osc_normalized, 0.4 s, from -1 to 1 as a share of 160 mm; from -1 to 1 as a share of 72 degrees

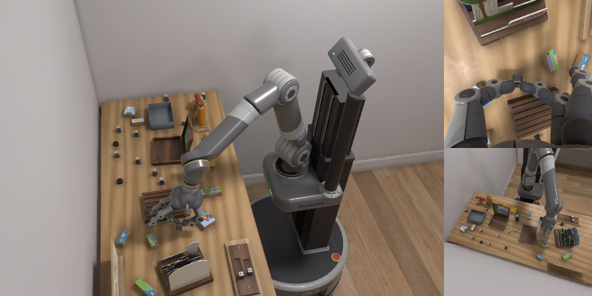R 563 257 59, 26 14 -96, 95 -21 22, 8, tips 0 -18 158, 30 106 170, 0 13 160, -30 107 170. Base. Camera 613 1255 1433, -14 -69 -71, -98 19 1

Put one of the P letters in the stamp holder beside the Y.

[-0.237, 0.098, 0.046, -0.013, -0.218, 0.307, 1.00, 0.000, 0.009, -0.008, 0.000, 0.000, 0.000, 0.000, 0.000, 0.000, 0.000, 0.000, 0.000, 0.000, 0.000, 0.000]
